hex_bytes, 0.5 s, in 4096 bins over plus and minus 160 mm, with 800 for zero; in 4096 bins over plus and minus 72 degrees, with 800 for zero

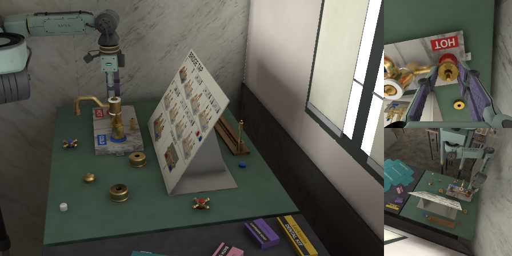R -256 601 1393, 1 100 1, -4 -1 100, 39. Base. Camera 1456, 1 46 89, 100 -2 0

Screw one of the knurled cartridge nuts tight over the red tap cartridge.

8027FB8008077FBDE9BDF800800800
